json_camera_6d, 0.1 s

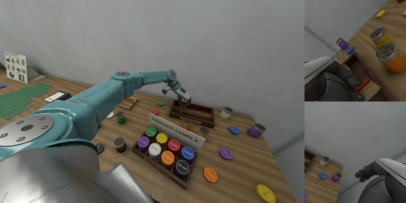R 362 -6 128, 0 77 64, 68 -47 56, 96, tips 15 -12 123, 21 106 124, 4 106 125. L 199 34 665, 7 77 64, -93 -19 32, 0, tips 15 -41 125, 22 -53 125, 4 -54 125. Base. Head 43 40. Camera 532, 0 -77 -64
{"right": {"position": [0.362, -0.006, 0.128], "rotation": [-0.732, -0.438, 0.522, 0.681, -0.469, 0.562], "gripper": 0.096, "thumb": [0.015, -0.012, 0.123], "index": [0.021, 0.106, 0.124], "middle": [0.004, 0.106, 0.125]}, "left": {"position": [0.199, 0.034, 0.665], "rotation": [-0.366, 0.611, -0.702, -0.928, -0.186, 0.322], "gripper": 0.000, "thumb": [0.015, -0.041, 0.125], "index": [0.022, -0.053, 0.125], "middle": [0.004, -0.054, 0.125]}, "base": [0.000, 0.000, 0.000], "head": [0.750, 0.697]}

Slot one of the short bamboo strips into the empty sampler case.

{"right": {"position": [0.362, -0.006, 0.128], "rotation": [-0.732, -0.438, 0.522, 0.681, -0.469, 0.562], "gripper": 0.096, "thumb": [0.015, -0.012, 0.123], "index": [0.021, 0.106, 0.124], "middle": [0.004, 0.106, 0.125]}, "left": {"position": [0.199, 0.036, 0.667], "rotation": [-0.366, 0.611, -0.701, -0.928, -0.186, 0.322], "gripper": 0.000, "thumb": [0.015, -0.054, 0.120], "index": [0.021, -0.045, 0.121], "middle": [0.004, -0.049, 0.124]}, "base": [0.000, 0.000, 0.000], "head": [0.750, 0.697]}
